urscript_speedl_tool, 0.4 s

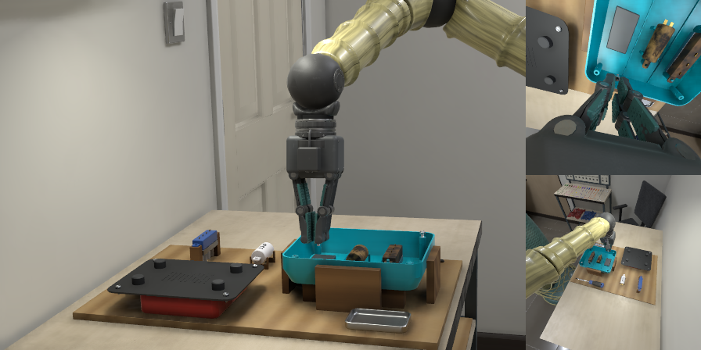R 66 358 1278, -4 98 -17, 96 -1 -29, 8. Base. Camera 1339, -1 20 98, 100 4 0

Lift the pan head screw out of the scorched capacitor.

speedl(in_tool([-0.028, -0.073, 0.015, 0.00, 0.00, 0.00]), a=5)
rq_move(255)
set_base([0.000, 0.000, 0.000])
